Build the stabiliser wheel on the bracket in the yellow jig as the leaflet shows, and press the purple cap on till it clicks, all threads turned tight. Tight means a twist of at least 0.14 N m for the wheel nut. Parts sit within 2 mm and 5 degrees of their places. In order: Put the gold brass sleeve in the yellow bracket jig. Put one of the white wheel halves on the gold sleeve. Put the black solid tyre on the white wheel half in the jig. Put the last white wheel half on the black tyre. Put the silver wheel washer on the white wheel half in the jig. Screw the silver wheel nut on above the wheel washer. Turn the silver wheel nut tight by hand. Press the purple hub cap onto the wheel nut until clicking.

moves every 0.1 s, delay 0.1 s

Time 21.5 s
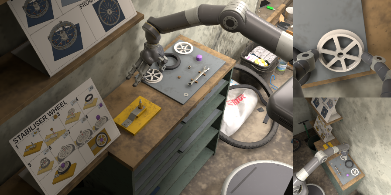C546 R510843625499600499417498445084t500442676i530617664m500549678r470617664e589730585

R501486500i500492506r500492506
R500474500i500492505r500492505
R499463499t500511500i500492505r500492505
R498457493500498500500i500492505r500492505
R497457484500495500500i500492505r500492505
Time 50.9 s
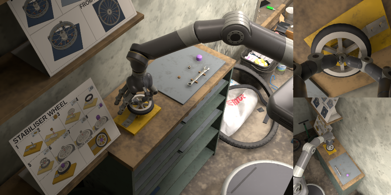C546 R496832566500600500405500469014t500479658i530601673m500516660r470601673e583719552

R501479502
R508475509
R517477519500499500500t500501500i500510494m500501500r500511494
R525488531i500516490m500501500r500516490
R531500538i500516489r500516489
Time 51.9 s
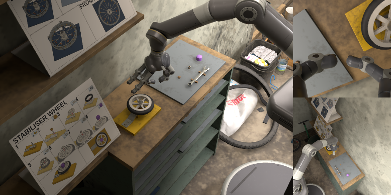C546 R519824594500600500405500467016t500479658i530620661m500518660r470624658e598701567

R533506539i500503497
R533505539i500503497
R533506539i500503497e512496516
R533506540500499500500i500503497
R532506540i500506494
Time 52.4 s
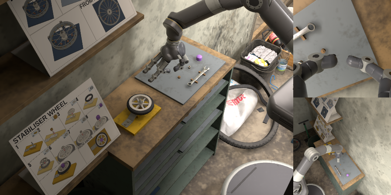C546 R535827613500600500406500467016t500479658i530618663m500518660r470624657e605699575

R532509540
R532514538
R528519534500499499500
R524522529
R517519520501500500500
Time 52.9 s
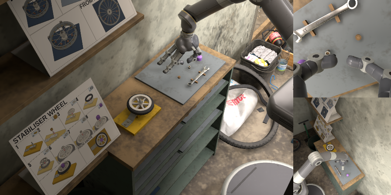C546 R554835636500600499406500465016t500479658i530619662m500518660r470624657e611702589

R510514512
R504507505
R501502501
hold
hold
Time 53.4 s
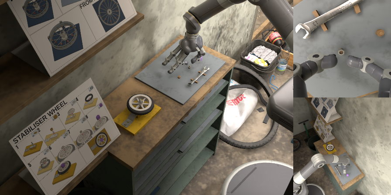C546 R558840640500600500406500465016t500479658i530619662m500518660r470624657e611703592

hold
R500507500500499500500
R500513500
R500514501
R500512500
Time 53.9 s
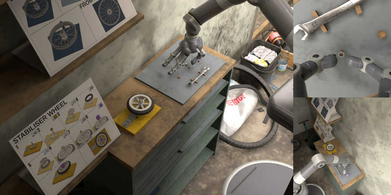C546 R558844640500600500407500464016t500479658i530619662m500518660r470624657e610706593

hold
R500502500
hold
hold
Rt500504500m500496500
Rt500505500m500495500
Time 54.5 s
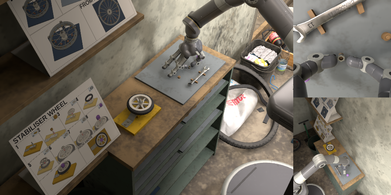C546 R558846640500600500407500464016t500479658i530619662m500518660r470624657e610707594

hold
Rt500504500m500495500
Rt500504500m500495500
Rt500499500m500499500
Rt500501499i500505496m500497498r500498502
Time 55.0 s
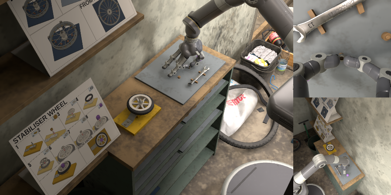C546 R558846640500600500407500464006t500484659i530619662m500513661r470624657e610707594

Rt500503497i500501499m500494496r500493506
R500498500i500496503r500493506
R500489500t500505497i500492506m500493496r500492506
R500478500i500494505m500493497r500492506
R499465499500499500500i500497502r500492506
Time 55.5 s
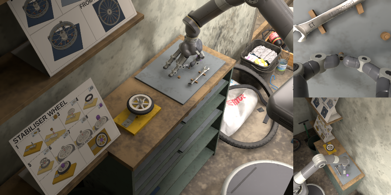C546 R558843640500600500407500464006t500483658i530611668m500512660r470616664e611704592

R498457496500498500500i500499501r500492505
R491456488500494500500i500499501r500492505
R483461479499489499500i500497502r500492505
R476475472500485499500i500499501r500492505
R473490469500483499500e492498485
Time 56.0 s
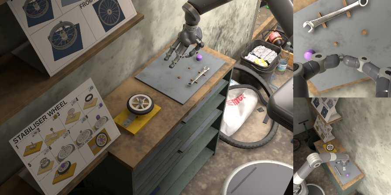C546 R552821634499600500412500453006t500483658i530607671m500512660r470604672e616694584

R473498467500482499500e488502487
R473500467500482500500e489503490
R473500467499482500500e490503491
R473499467499482500500
R473500467500482500500
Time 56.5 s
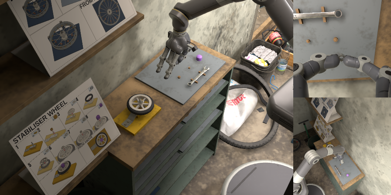C546 R537820616500600500433500426006t500483658i530608670m500512660r470599675e609696578

R473501467500482500500
R474500467500482501500
R473499468500483501500
R474500467500483500500
R473500467500482500500
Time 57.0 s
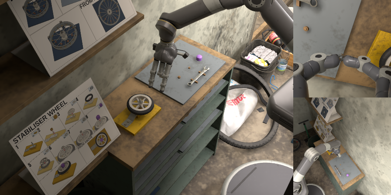C546 R522820598500600500462500407006t500483658i530608670m500512660r470599675e602700573

R473500467500482501500
R473500467500482501500
R473500467500482500500
R473501467500483500500
R473504466500485501500
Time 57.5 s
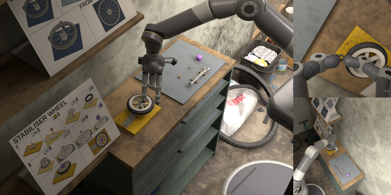C546 R507820579500600500496500400006t500483658i530608670m500512660r470599675e594708568

R474506468500487501500
R480507475500492500500
R487508484500497500500
R494504493
R499501498
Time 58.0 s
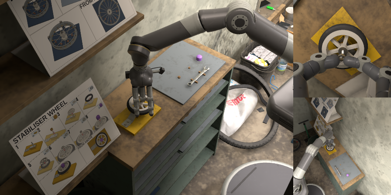C546 R496824566501600500512500401006t500483658i530608670m500512660r470599675e587716563

R500499500
hold
hold
hold
R500504501
R500508501
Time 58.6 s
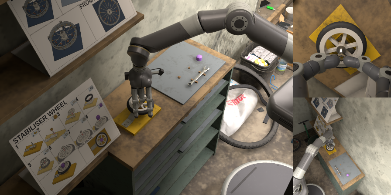C546 R496824566500600500512500401006t500483658i530608670m500512660r470599675e587716563

R500509501
R500508500
R500508500
R500509500500499500500
R500506500
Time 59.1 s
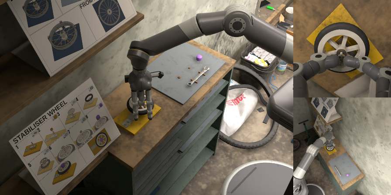C546 R496829566500600500513500401006t500483658i530608670m500512660r470599675e586719563

hold
hold
R500500500500523500500m500492496
R500500500500545500500
R500500500500552500500
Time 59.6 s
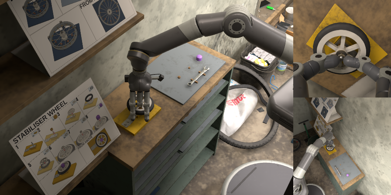C546 R496830566500600500479500402006t500483658i530608670m500512660r470599675e585719561

R500500501500553500500
R500500501500553500500
R500500501500553500500
R500500501500552500500e498500483
R500500500500552500500
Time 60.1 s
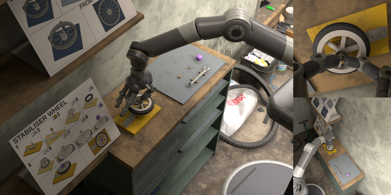C546 R496830566500600500406500466006t500483658i530608670m500512660r470599675e584718554

R500500500501553500500
R500500500500553500500
R500500501500552500500
R500500501500552500500
R500500500501552500500
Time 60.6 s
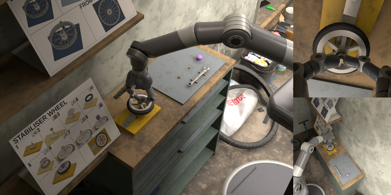C546 R496830567500600499422501562006t500483658i530608670m500512660r470599675e583719546

R500500500501552500500
R500500500500553501500
R500500500500553501500
R500500500500552500500
R500500500500552499500
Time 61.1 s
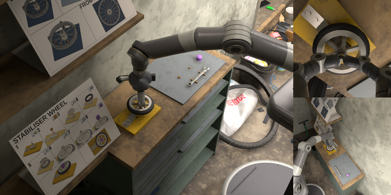C546 R496830567500600500502500600006t500483658i530608670m500512660r470599675e582720540

R500500500500552500500
R500500500501552500500
R500500500501553500500
R500500500500553500500
R500500500500552500500
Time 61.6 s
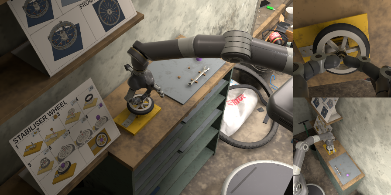C546 R496830566500600500591500542006t500484658i530608670m500512660r470599675e581725530

R500501500500552500500e497514483
R500501500500553500500
R500500500500549500500
R500500500500530500500
hold
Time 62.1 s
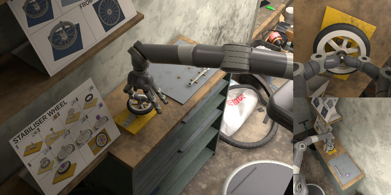C546 R496830566499600500591500458006t500484658i530608670m500512660r470599675e580730523

hold
hold
Rt500502499m500496498
R500500500500498500500t500501500m500499500
R500500500500497500500t500498500m500502500
R500501501500492500500t500497500m500503500
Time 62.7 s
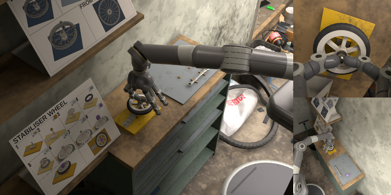C546 R496830566500600500591500459006t500484658i530608670m500512661r470599675e580730523

R500501501500474499500t500496500m500503500
R501500501500456499500t500498500i500501499m500503500r500502499
R500499501500448500500i500507495r500511494
R500499500500446500500t500501500i500510493r500517489
R500499501500446500500i500510492r500516489
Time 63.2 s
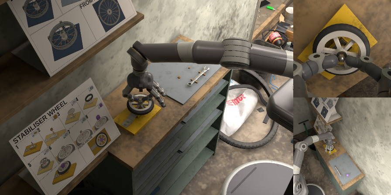C546 R496830567500600500596500526013t500480658i530612667m500516661r470606671e581726529

R500500501499446500500i500506495
R500500501499446500500i500508493
R500500500500446500500i500509492r500505496
R500499500500447500500i500508493r500505496
R500500500500447500500i500505496r500505495
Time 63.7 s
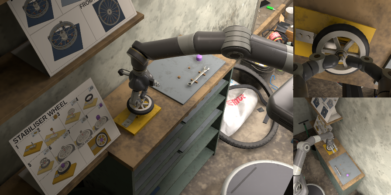C546 R496830567500600500526500597012t500481658i530621661m500517661r470620661e582721538

R499499500499446500500i500504496r500504496
R499500500499446500500i500501499r500505496
R499500500500447500500r500503497
R500500500500447500500r500504496e502497511
R500499500500447500500r500502498
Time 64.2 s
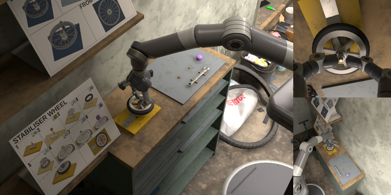C546 R496830567500600500430500571012t500481658i530625657m500517661r470623658e583719546

R500499499500447500500
R500500500500446500500
R501500500500446500500
R501500500500447500500
R500500499500447500500
